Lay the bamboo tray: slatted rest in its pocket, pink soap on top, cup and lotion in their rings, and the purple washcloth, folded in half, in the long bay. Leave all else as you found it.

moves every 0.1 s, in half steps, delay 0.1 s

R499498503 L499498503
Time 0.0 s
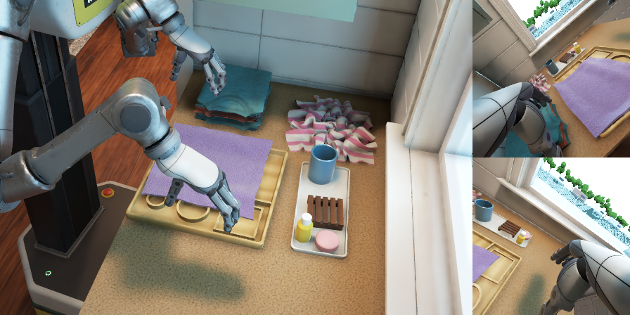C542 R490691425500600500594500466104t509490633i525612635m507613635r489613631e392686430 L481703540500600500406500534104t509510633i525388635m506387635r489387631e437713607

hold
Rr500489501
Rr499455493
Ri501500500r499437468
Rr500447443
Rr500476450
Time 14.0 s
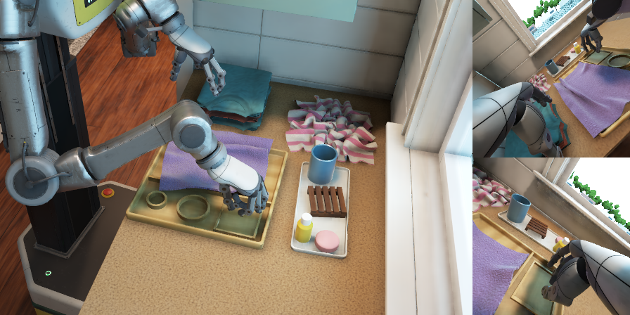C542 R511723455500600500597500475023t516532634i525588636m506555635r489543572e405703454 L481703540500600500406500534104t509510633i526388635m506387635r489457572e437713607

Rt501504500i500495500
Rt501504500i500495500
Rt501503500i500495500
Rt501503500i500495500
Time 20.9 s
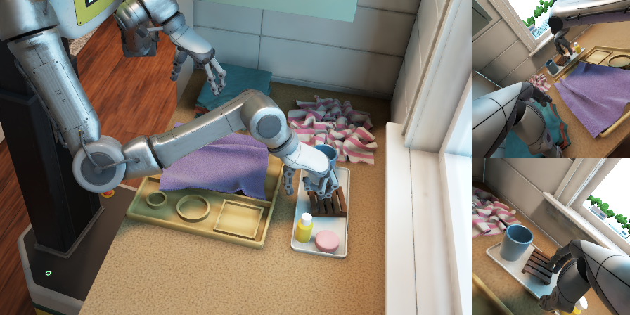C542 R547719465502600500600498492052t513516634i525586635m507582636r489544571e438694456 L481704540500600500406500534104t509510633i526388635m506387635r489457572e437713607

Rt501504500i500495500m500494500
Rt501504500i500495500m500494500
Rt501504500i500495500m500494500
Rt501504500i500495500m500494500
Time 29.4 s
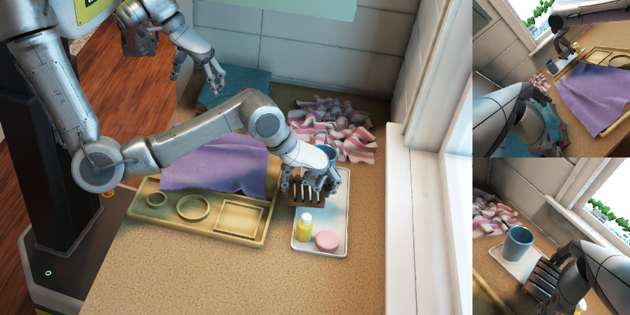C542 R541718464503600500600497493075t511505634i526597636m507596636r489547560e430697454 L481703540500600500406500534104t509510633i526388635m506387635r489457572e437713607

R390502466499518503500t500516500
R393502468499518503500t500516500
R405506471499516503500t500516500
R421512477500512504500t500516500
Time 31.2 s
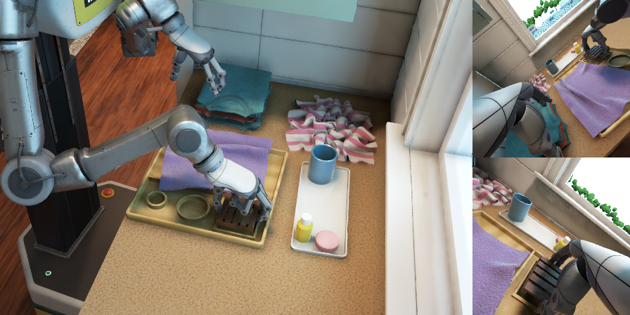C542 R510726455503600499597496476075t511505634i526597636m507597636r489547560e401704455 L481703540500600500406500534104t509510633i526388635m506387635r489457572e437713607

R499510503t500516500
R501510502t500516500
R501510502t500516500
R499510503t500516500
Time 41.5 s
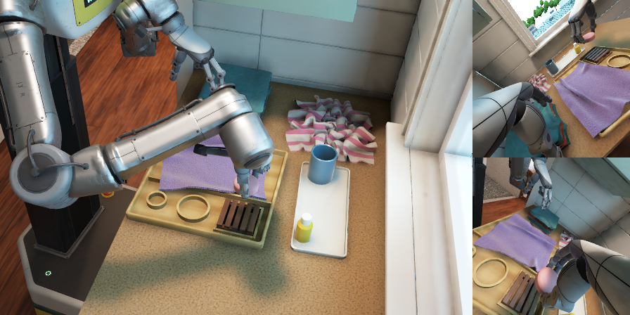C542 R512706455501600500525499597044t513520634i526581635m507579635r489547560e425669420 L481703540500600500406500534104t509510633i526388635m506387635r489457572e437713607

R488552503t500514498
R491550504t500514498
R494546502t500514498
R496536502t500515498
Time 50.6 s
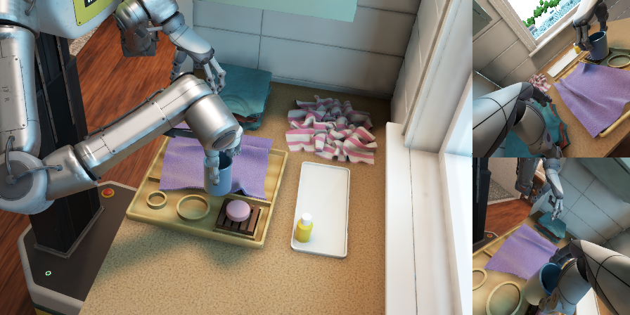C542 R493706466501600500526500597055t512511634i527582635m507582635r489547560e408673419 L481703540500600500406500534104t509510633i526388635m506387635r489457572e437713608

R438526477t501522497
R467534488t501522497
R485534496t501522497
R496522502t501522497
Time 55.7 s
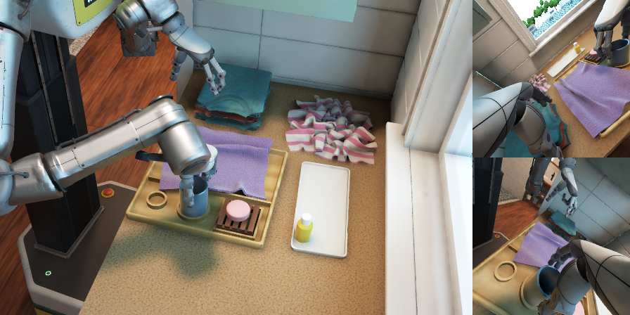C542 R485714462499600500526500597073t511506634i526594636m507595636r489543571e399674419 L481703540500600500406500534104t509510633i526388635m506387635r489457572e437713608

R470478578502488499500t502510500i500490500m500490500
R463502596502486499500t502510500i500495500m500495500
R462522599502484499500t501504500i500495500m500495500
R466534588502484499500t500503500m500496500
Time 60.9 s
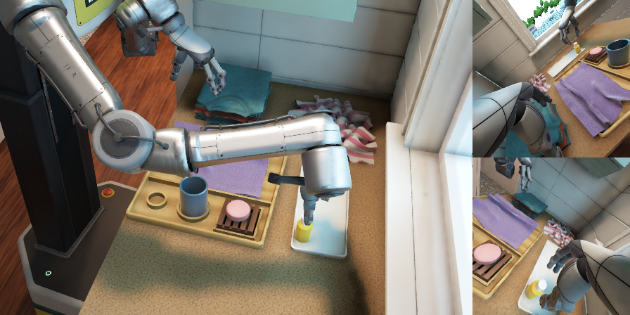C542 R545709444500600501525499597051t513517634i526585636m507585635r489544571e457659433 L481703540500600500406500534104t509510633i526388635m506387635r489457572e436713608

R499502503
R498518501
R497538503t500503500i500498500m500498500
R497550503497502499500t501506500i500495500m500495500
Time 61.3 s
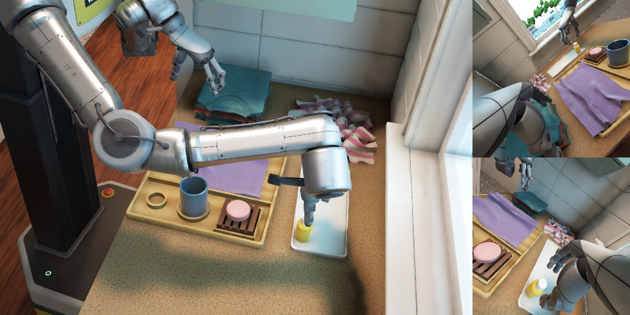C542 R545712444500600501525499597051t513517634i526585636m507585635r489544571e457660434 L481703540500600500406500534104t509510633i526388635m506387635r489457572e436713608

R499552503i500495500
R499546503t501505500i500494500m500495500
R497540503t501504500i500494500m500495500
R498522501t501504500i500494500m500495500
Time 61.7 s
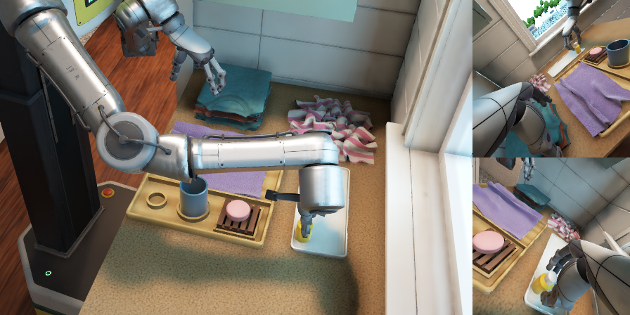C542 R545723444500600500526500597039t514523634i526578636m507579635r489544571e458663437 L481703540500600500406500534104t509510633i526388635m506387635r489457572e436713608

R498506501t501504500i500494500m500495500
Rt501504500i500494500m500495500
R497498503t501504500i500497500m500495500
Rt500499500i500500499m500495500
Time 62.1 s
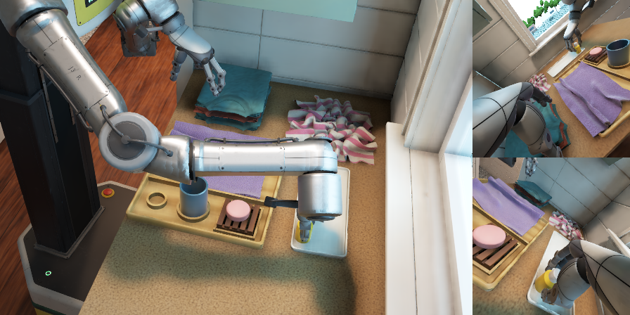C542 R545725444501600500526500597030t515527634i526572636m507573635r489544571e458664437 L481703540500600500406500534104t509510633i526388635m506387635r489457572e436713608

Rm500495500
Rt501505499i499495499m500499499
Rt501513497i499493499m500498498r500500498
Rt501514497i499493499r500500497
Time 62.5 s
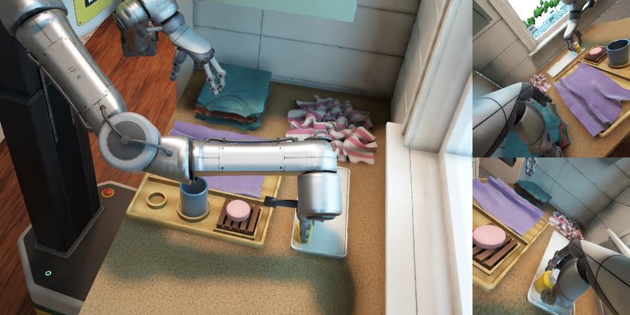C542 R545725444501600499526500597028t515526634i526571635m507570635r489544571e458664437 L481703540500600500406500534104t509510633i526388635m506387635r489457572e436713608

R497494503t501512498m500497499r500500497
R497472503t501511498r500500497
R495446504t501511498i499492498m500496499r500500497
R487422505t501511497r500500497
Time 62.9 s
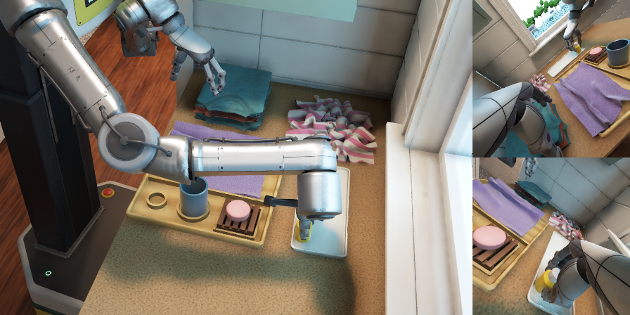C542 R545724444500600499526500597027t515528634i526572636m507570635r489544568e458664437 L481704540500600500406500534104t509510633i526388635m506387635r489457572e436713608

R475412508t501512497r500501497
R453414513501496502500t501514497i499491498m500495498r500501497
R433426522501492502500t501515497m500494498r500501497
R410450528501490502500t501515497r500501497
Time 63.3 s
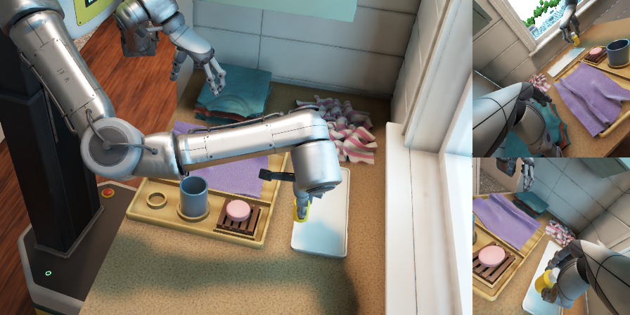C542 R540707445501600499525501597026t515528634i526571636m507570635r489545564e451662430 L481703540500600500406500534104t509510633i526388635m506387635r489457572e436713608

R396470531501490502500t501514496i498490497
R386488533501488502500t501514496r500501499
R386496533503488501500t501514496
R386500533503488503500t501515496m500495498
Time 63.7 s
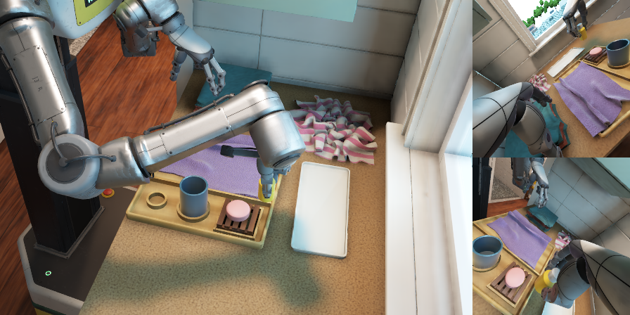C542 R518700452501600498517502599026t515528634i526571636m507569635r489546561e430667420 L481703540500600500406500534104t509510633i526388635m506387635r489457572e436713608

R386500533502490504500t501515496
R384500534502490504500t501515497
R384500534501490502500t501515497
R383500532503488501500t501515497
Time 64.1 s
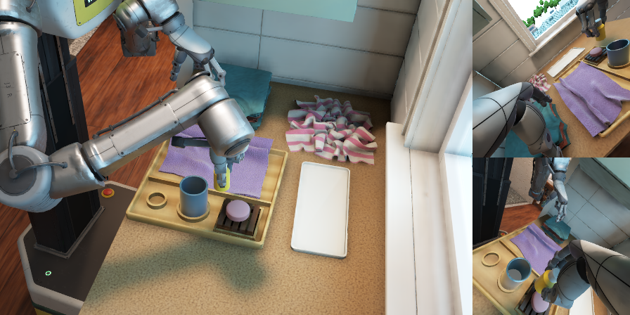C542 R494700458501600498510502599026t515528634i526571636m507569635r489546561e410669416 L481703540500600500406500534104t509510633i526388635m506387635r489457572e437713608

R388504533503488501500t501515496
R398516531502488504500t501515496e419504498
R411530527502490504500t501515496e429510506
R434540519501492502500t501515496
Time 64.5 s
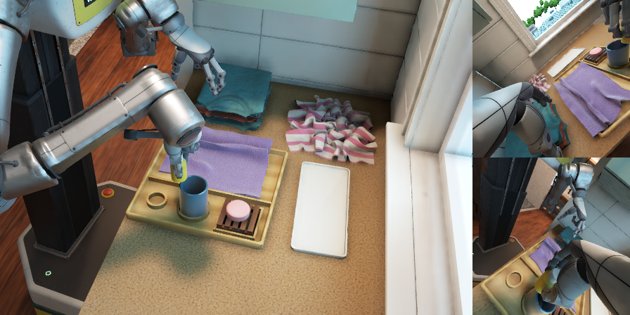C542 R475701464501600499503501600026t515528634i526571636m507569635r489546561e397669415 L481703540500600500406500534104t509510633i526388635m506387635r489457572e437713608

R456546514501496502500t501515496
R473550509t501515496
R483552507t501515497
R491548504t501515497m499496499
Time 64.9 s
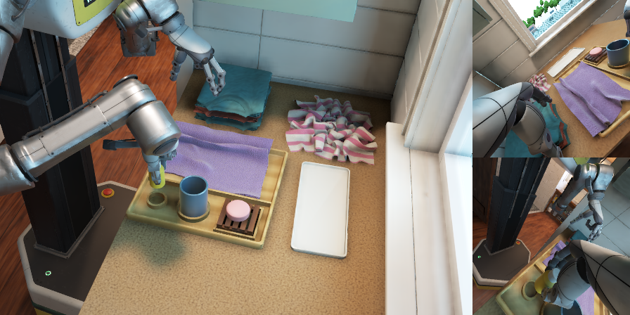C542 R464712467500600499500501600026t515528634i526571636m507569635r489546561e385673419 L481703540500600500406500534104t509510633i526388635m506387635r489457572e437713607

R494540502t501515497
R499524503t501515496
Rt501515496
R499500503t501515496
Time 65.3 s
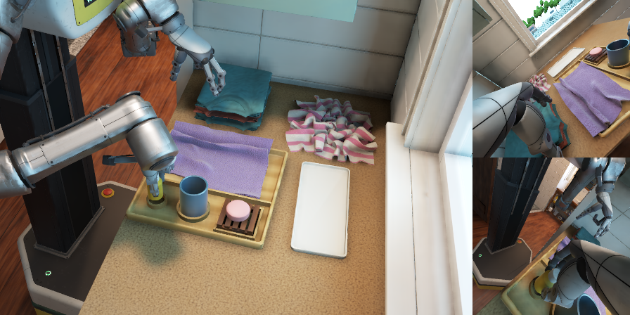C542 R464720467500600500500500600026t515528634i526571636m506570635r489546561e384675420 L481703540500600500406500534104t509510633i526388635m506387635r489457572e437713607

Rt501515496
Rt501515496
Rt501515496
Rt501515496
R501500502501500502500t501514496
R503504501502500504500t501514496
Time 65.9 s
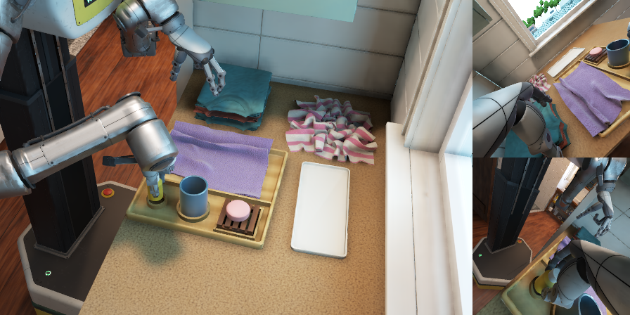C542 R464720467500600499500501600026t515528634i526571636m506570635r489546561e384675420 L481703540500600500406500534104t509510633i526388635m506387635r489457572e437713608

R503508501t501514496
R501510502t501515497
R499510503t501515497
R499510503t501514497
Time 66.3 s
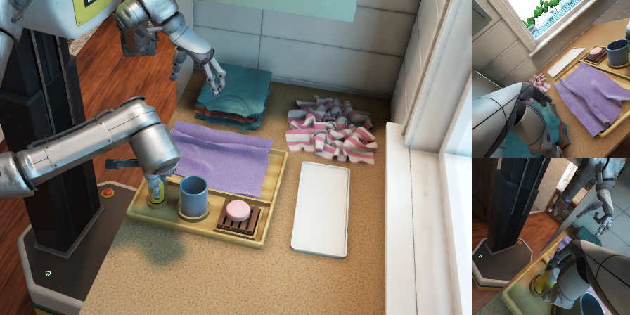C542 R464722467498600500500500600026t515528634i526571636m506570635r489546561e385676421 L481703540500600500406500534104t509510633i526388635m506387635r489457572e437713608

R499510503t501515496
R499510503t501515496
R499506503t501515496
Rt501514496
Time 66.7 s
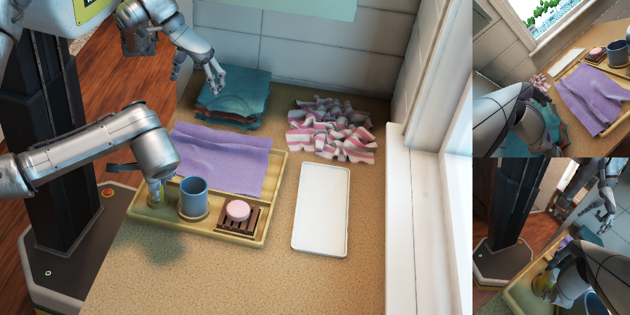C542 R464725467498600500500500600026t515528634i526571636m506570635r489546561e385677422 L481703540500600500406500534104t509510633i526388635m506387635r489457572e437713608

Rt501514496
Rt501514496
R499500503t500513497
Rt500506499i499496499m500498499
Rt500500501i500501500m500501500
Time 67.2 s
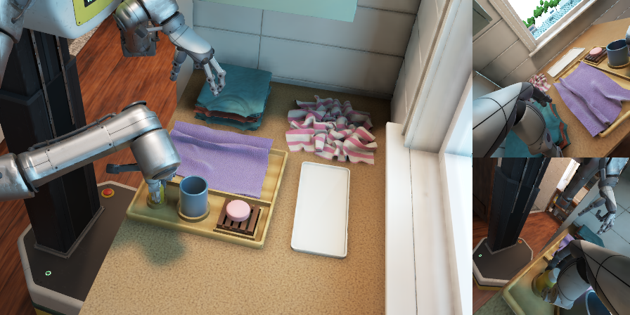C542 R464725467498600500500500600026t515528634i526571635m506569635r489546561e385677422 L481703540500600500406500534104t509510633i526388635m506387635r489457572e437713608

Rt500499500
Ri500501500m500501500
Rt500500499i500501500m500501500
Rt500499500i500502500m500502500
Rt499495500i500506500m500507500r500499502
Rt499492500i500509500m500510500r500498505
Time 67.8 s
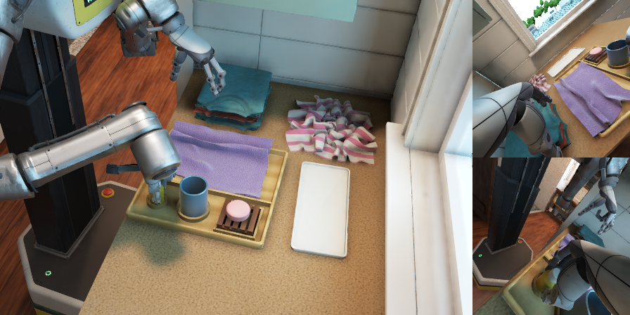C542 R464725467498600500500500600032t514525634i526574636m506572635r489546561e385677422 L481703540500600500406500534104t509510633i526388635m506387635r489457572e437713607

Rt499494500i500507500r500497507
Rt500498500r500499506
Rm501502500r500500505
Rt500501500 Lt500497501i500501501m500501500
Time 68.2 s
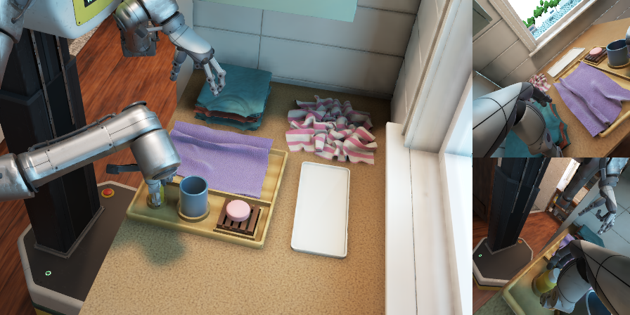C542 R464725467498600500500500600046t513519634i526582636m506581635r489543568e385677422 L481703540500600500406500534104t509510633i526388635m506387635r489457572e437713607

R499482503r500500502e502500499 Lt501494501i500505501m500504500
R499460503 Lt501491501i500508501m500508500
R499436503r500500501 Lt502490500i500509500m500510500
R498422501t500501500i500499500m500499500 Lt502491499m500510500
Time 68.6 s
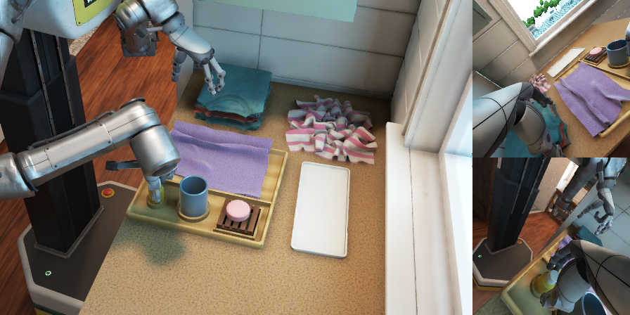C542 R464720467499600500500500600046t513520634i526582636m507582635r489544571e386675420 L481703540500600500406500534091t510502634i525398638m506393635r489457572e437713607

R505422496500504500500m499500500 Lt501491500m500510500
R516432491500510500500t500505500i499497500m500498500 Lt501491500i500503499m500511500
R524454485501518502500t500502500i500497500m500498500 Lt502490500i500507499m500511500
R528474484501526502500t500503500 Lt502490500i500510500m500511500
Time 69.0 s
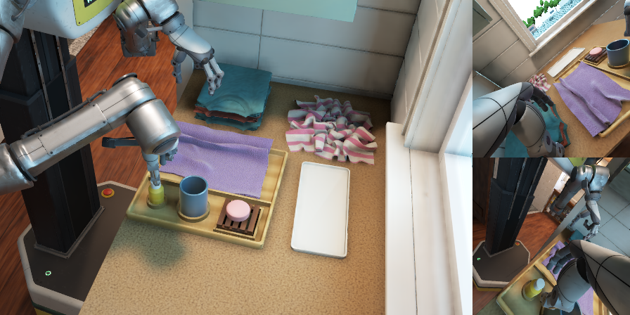C542 R466705465499600500504500600042t514522634i525580636m507581635r489544571e388669415 L481703540500600500406500534070t512491634i526402636m506407635r489457572e437713607

R524490485500526500500t500499500i500500499m500499500e498506505 Lt502490500i500510500m500511500
R519496488500520500500t500501500i500500499m500499500 Lt501491500i500510500m500505500
R510498493500512500500t500499500i500501500 Lt500498500i500511500m500505500
Rt500501500i500500501 Lt500498500i500505500
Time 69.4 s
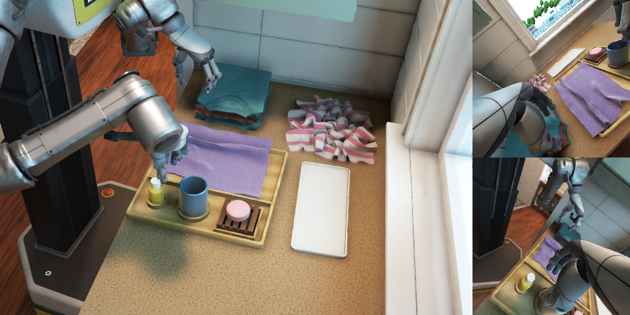C542 R471703462498600501520500598040t514523634i526579635m507579635r489544571e388670416 L481703540500600500406500534046t514479634i526415636m506418635r489457572e437713608

Rt500499500 Lt500499500i500505500
R499498503t500501500 Lt500494499m500503499r500500499
Rt500499500 Lt500501500i500501500m501500500
Rt500501500 Lt500501500
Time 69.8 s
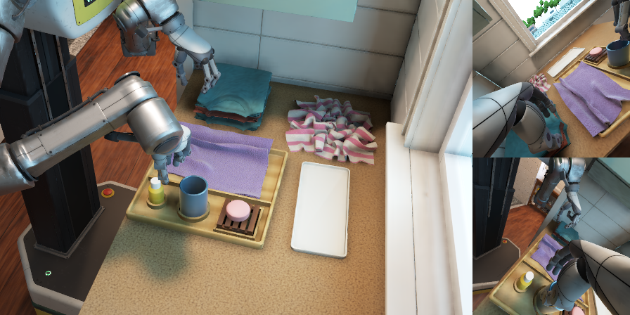C542 R471703462498600501521500598040t514523634i526579636m507579635r489544571e388670416 L481703540500600500406500534039t514476634i526421636m506422635r489457571e437713608

Rt500499500 Lt500501501i500501500m500500501
Rt500501500 L498498505i500501500
Rt500501500 Lt500499500
Rt500501500
Rt500499500
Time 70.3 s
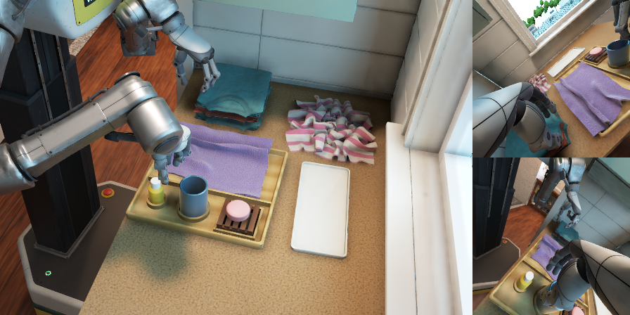C542 R471703462498600501521500598039t514523634i526579636m507579635r489544571e388670416 L481703541500600500406500534039t514477634i526422636m507422636r489457571e436713608

Rt500499500
hold
B498497504
B495492509
B491487515
B487482520
